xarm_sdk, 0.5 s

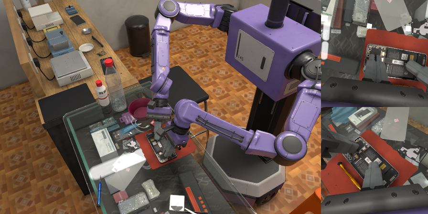R 591 18 828, 42 53 -74, 79 -62 0, 0. L 593 106 826, 40 -2 -91, -6 -100 0, 3. Camera 849 644 1693, -29 -63 -72, -88 47 -6
right.set_servo_cartesian([591.0, 18.1, 828.1, 179.6, -42.5, 52.2])
right.set_gripper_position(0)
left.set_servo_cartesian([592.8, 105.7, 825.9, -179.8, -23.9, -3.4])
left.set_gripper_position(31)

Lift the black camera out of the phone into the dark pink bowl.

right.set_servo_cartesian([591.0, 18.0, 823.0, 179.9, -42.0, 52.0])
right.set_gripper_position(1)
left.set_servo_cartesian([588.0, 107.0, 828.7, -179.8, -23.8, -3.4])
left.set_gripper_position(61)
